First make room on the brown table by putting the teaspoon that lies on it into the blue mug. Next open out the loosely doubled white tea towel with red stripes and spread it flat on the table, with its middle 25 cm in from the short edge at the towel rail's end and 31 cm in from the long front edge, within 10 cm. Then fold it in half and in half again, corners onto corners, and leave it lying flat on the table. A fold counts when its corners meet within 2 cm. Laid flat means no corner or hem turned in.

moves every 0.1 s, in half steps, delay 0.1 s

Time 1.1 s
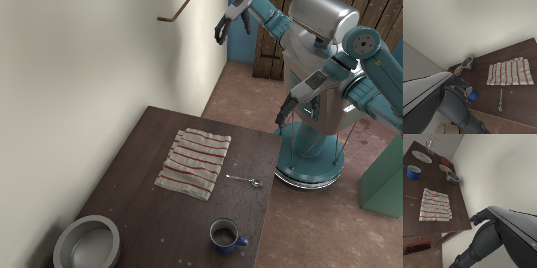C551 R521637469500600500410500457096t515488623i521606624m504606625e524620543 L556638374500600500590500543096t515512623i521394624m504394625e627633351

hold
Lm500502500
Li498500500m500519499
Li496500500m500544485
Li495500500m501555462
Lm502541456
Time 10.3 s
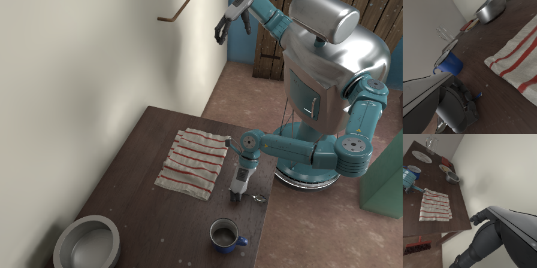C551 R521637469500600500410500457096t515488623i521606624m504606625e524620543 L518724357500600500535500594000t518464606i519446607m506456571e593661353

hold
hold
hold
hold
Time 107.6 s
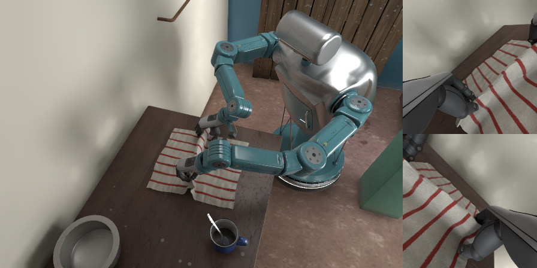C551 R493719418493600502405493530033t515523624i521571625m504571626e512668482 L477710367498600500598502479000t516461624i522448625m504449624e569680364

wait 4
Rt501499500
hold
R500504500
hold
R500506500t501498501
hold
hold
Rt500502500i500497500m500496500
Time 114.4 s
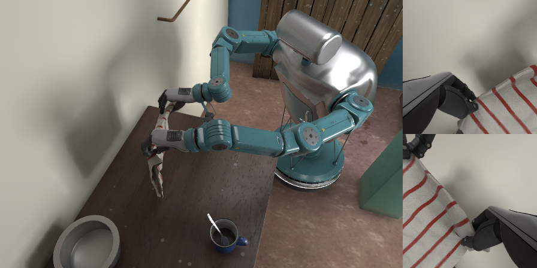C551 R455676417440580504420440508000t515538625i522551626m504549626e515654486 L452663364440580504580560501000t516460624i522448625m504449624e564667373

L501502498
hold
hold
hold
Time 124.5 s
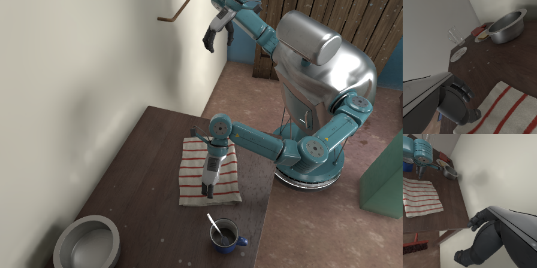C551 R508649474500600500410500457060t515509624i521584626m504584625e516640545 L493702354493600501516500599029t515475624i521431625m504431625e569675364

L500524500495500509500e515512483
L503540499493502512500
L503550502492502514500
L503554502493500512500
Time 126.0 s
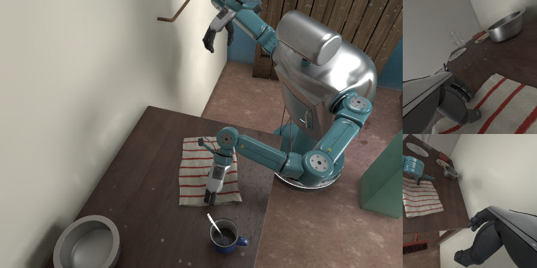C551 R508650474500600500410500457060t515509624i521584626m504584625e516640545 L493718354482598494516509598029t515475624i521431625m504431625e575685358

L500510500
L500500500
hold
hold
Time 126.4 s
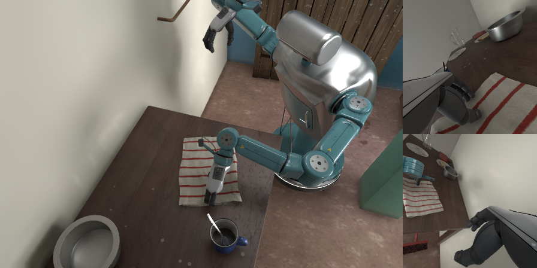C551 R508650474500600500410500457060t515509624i521584626m504584625e516640545 L493719354482598494516509598028t515475624i521431625m504431625e575686358

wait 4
L500502500
L500504500
L500506500
Lt500499500
L498506499t500495500i500504500m500505500
L498508499
Lt500495500i500504500m500505500
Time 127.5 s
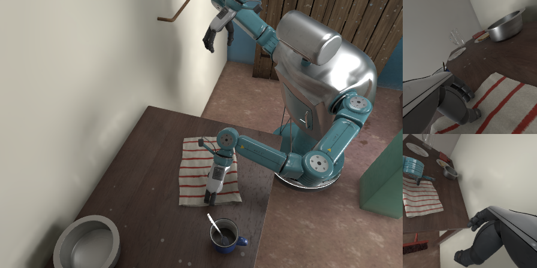C551 R508649474500600500410500457060t515509624i521584626m504584625e516640545 L493719354481598494517509598024t515473624i521433625m504434625e575686358

Lt500496500i500504500m500505500
Lt500496500i500504500m500505500
Lt500496500i500504500m500505500
L501508498t500496500i500504500m500505500
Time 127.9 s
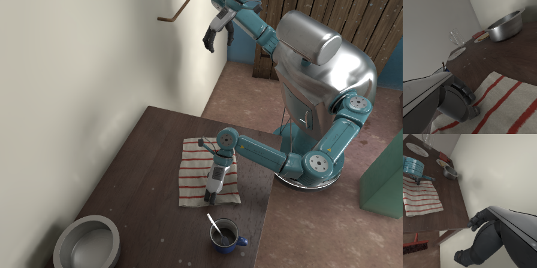C551 R508650474500600500410500457060t515509624i521584626m504584625e516640545 L493719354481598494517509598014t516468624i521438625m504439625e575686358

Lt499496500i500504500m500505500
Lt499496500i500505500m500505500
L500508500500500500500t499495500i500505500m500505500
Lt499495500i500505500m500505500
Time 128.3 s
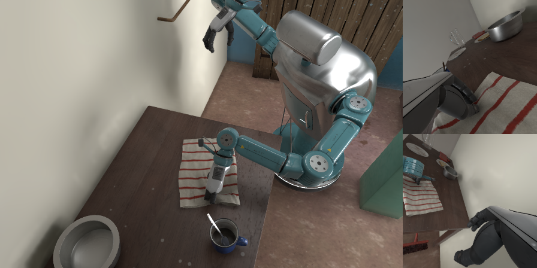C551 R508649474500600500410500457060t515509624i521584626m504584625e516640545 L493719354481598494517509598005t516464625i521443625m504445625e575686358

Lt500495500i500505500m500505500
L500510500t500494500i500506500m500505500
Lt500492499i500506499m500501500
L500510500t500495499i500505499m500501500
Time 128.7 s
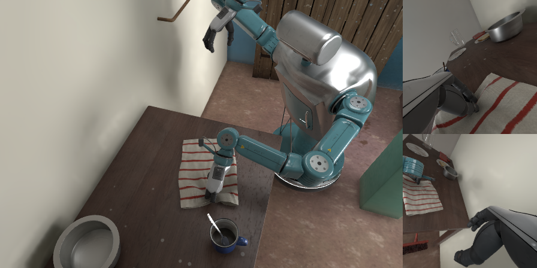C551 R508649474500600500410500457060t515509624i521584626m504584625e516640545 L493719354481598494516509598000t515462626i521447626m504449626e575686358

L500510500t500489496i499507497m501504498
Lt501484494i499510496m501506497
L500508500t501481493i499511495m501507497
L500508500
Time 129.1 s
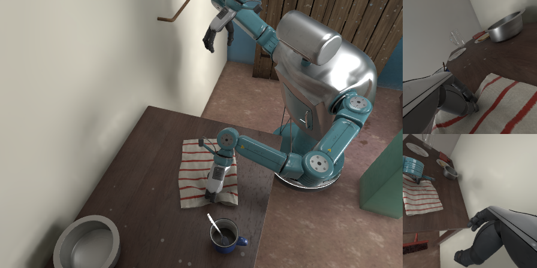C551 R508649474500600500410500457060t515509624i521584626m504584625e516640545 L493719354481598494516509598000t515461625i522448626m505449626e575686358

Li498511496
hold
L500510500
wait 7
L500508500
hold
hold
L500502500
L501494503498500499500
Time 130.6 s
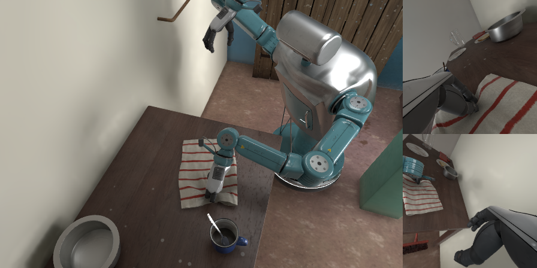C551 R508649474500600500410500457060t515509624i521584626m504584625e516640545 L493719354481598494516509598000t515462625i521449626m505449626e575686358

L501478506494500499500
L499464509490500501500
L500462512490500501500
L499472509491500499500
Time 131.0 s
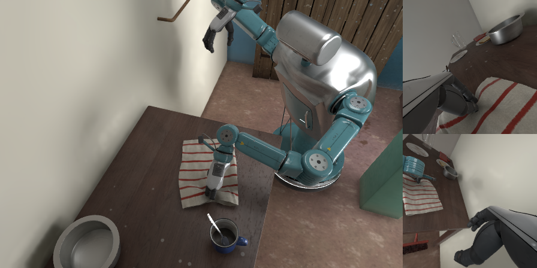C551 R508649474500600500410500457060t515509624i521584626m504584625e516640545 L493715355481598490517513598000t515461625i521449626m505450626e574684359

L500484504
L499494502497500501500
hold
L501502498
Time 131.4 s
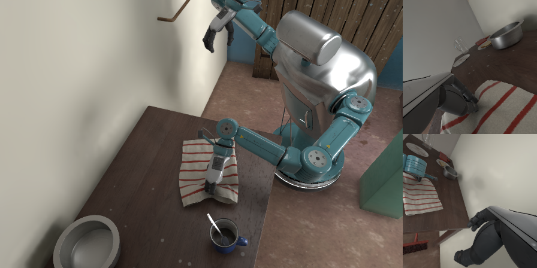C551 R508649474500600500410500457060t515509624i521584626m504584625e516640545 L493710356481597486517517597000t515461625i521449626m505450626e573682360

hold
L501496503498500499500
L500486512496500500500
L500472523490500501500
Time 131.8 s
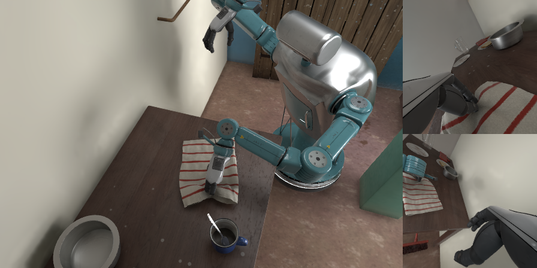C551 R508649474500600500410500457060t515509624i521584626m504584625e516640545 L493710356481597485517518597000t515461625i521449626m505450626e573682360

L501458536486500500500
L502450550481500500500e479460527
L500452564479500499500e475444536
L500458573477498500500e471442548
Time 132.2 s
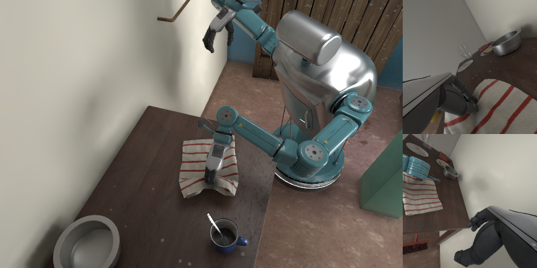C551 R508649474500600500410500457060t515509624i521584626m504584625e516640545 L494702363481595476517527595000t515461625i521449626m505450626e570677363

L500470580477500500500e471432558
L500484584477500500500e476428565
L501496585477500500500e473436577
L502512584477500500500e472448586
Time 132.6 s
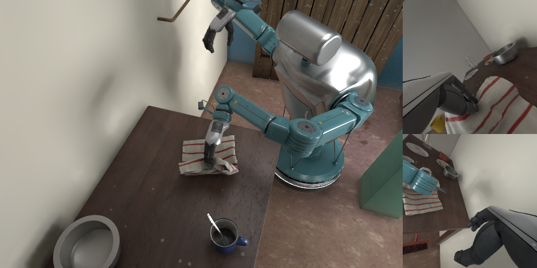C551 R508649474500600500410500457060t515509624i521584626m504584625e516640545 L494695379481590460517543589000t515461625i521450626m505450626e564663375

L502526581477500500500e472466591
L501538574478500501500e471484593
L501550567478500501500e471504588
L500558554479500499500e475518579
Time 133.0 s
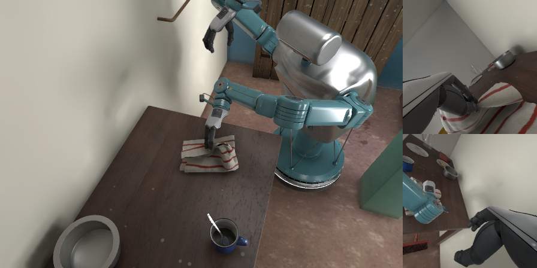C551 R508649474500600500410500457060t515509624i521584626m504584625e516640545 L494701397480580443516560578000t515461625i521450626m505450626e556656399

L499558539482500498500e477528568
L501552529484500499500e482530555
L502548520487500499500e487530539
L500536512491500499500e492522528
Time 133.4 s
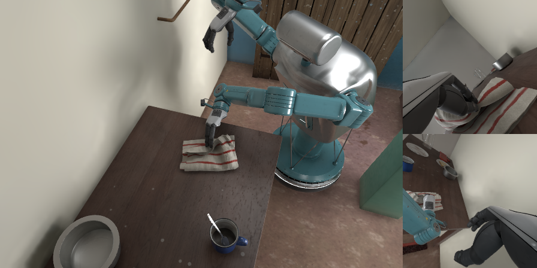C551 R508649474500600500410500457060t515509624i521584626m504584625e516640545 L494711404481572434516569571000t515461625i521450626m505450626e553661409

L501524506494500501500
L501514503497500501500
hold
hold
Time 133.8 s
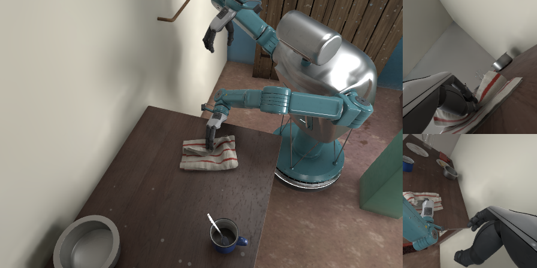C551 R508649474500600500410500457060t515509624i521584626m504584625e516640545 L494717406481569430516573567000t515461625i521450626m505450626e552665413

hold
hold
hold
L498492499
L496482495
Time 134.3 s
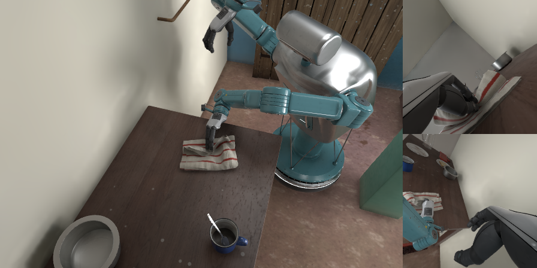C551 R508650474500600500410500457060t515509624i521584626m504584625e516640545 L494717406481569430516572567000t515461625i521450626m505450626e552665413

L495470492
L495466492
L496480495
L496502500
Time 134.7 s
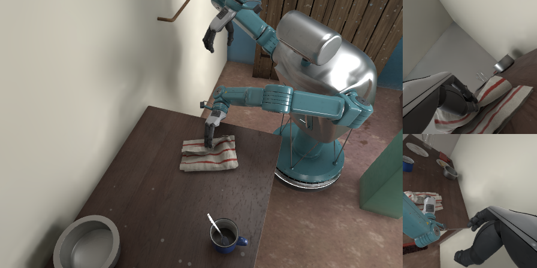C551 R508649474500600500410500457060t515509624i521584626m504584625e516640545 L493711404481569430516572567000t515461625i521450626m505450626e553662412

L495520504
L496528507
L497526505
L498520503
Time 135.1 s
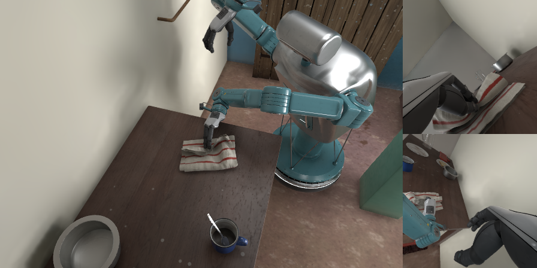C551 R508650474500600500410500457060t515509624i521584626m504584625e516640545 L492715405481569430516572567000t515461625i521450626m505450626e552664413

hold
L500504500
hold
hold
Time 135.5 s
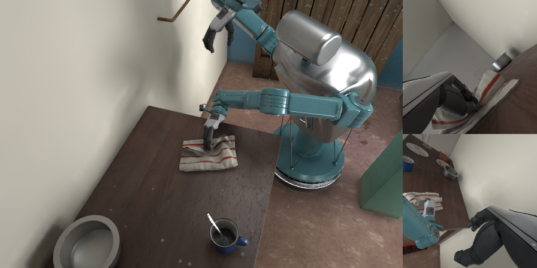C551 R508649474500600500410500457060t515509624i521584626m504584625e516640545 L492717405481569430516572567000t515461625i521450626m505450626e551666413

hold
Lt502485495i499507497m500504498
Lt501494497i500499499m499496499
Lt501505499i500489500m499488500
Lt501510499i500484501m500487500
Lt500512500i500488500m500489500
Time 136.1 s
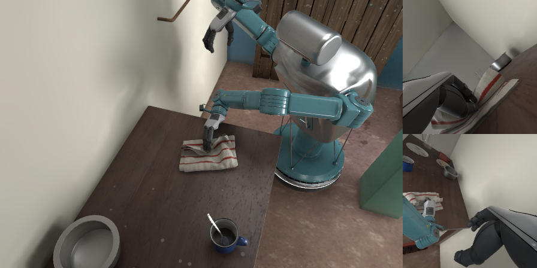C551 R508650474500600500410500457060t515509624i521584626m504584625e516640545 L492717405481569430516572567004t515462624i521444625m504443625e551666413

Lt500507500i500495500m500495500
hold
hold
L502500501
L502498501t500503501
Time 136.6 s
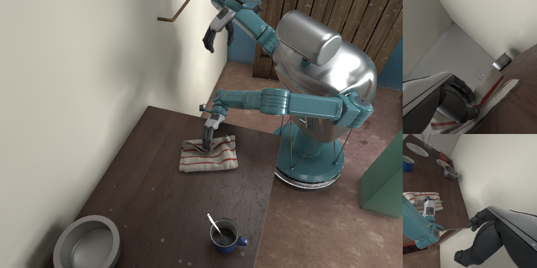C551 R508650474500600500410500457060t515509624i521584626m504584625e516640545 L492717405481569430516572567019t515469624i521436626m504435625e551666413

L500498500
L500498500
L500496500
L500496500
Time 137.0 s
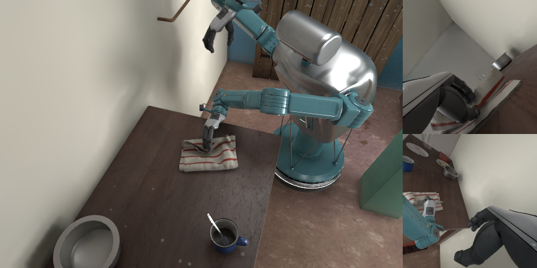C551 R508650474500600500410500457060t515509624i521584626m504584625e516640545 L492717405481569430516572567020t515471624i521436626m504435625e551666413

L501492503
L501484506503500499500t500499500
L503474511507500500500
L505466515510500499500
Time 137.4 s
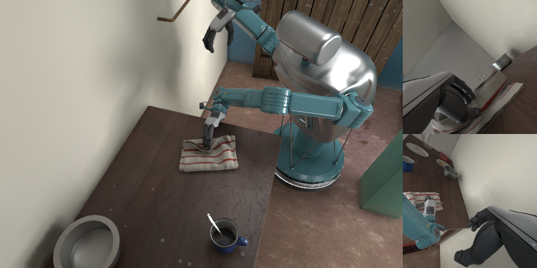C551 R508650474500600500410500457060t515509624i521584626m504584625e516640545 L493714406481570431516571568021t515471625i521436626m504435625e552665413

L509462515513504498500
L514460511517508496500
L521460504520512494500t500495500i500506500m500505500
L525460497523516493500e524464430
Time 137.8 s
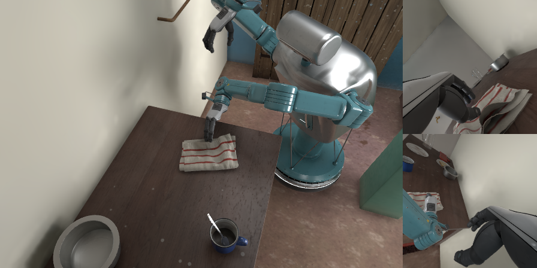C551 R508650474500600500410500457060t515509624i521584626m504584625e516640545 L495706409480577440521563575020t515471625i521436626m504436625e554658409

L529460492526520492500t500495500i500506500m500505500e531468420
L530462490527520491500t500497499i500503499m500501499e539462425
L528468489528520489500t500493498i500505498m500502499e543462435
L525476487528520489500t500499500i500501500m500501500
